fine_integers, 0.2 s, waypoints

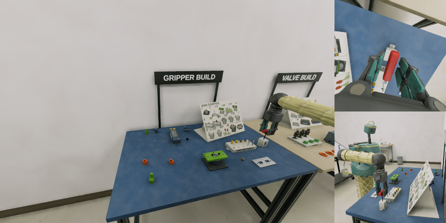R 801 -739 121, -1 0 -100, -99 -17 1, 40. Base. Camera 143 -7 560, 92 -3 -39, -3 -100 0
80064,-73853,12108,24002,-20199,-139,4045,0,0,0

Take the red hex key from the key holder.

80100,-73771,12196,24000,-20200,-132,42,-1,0,-3
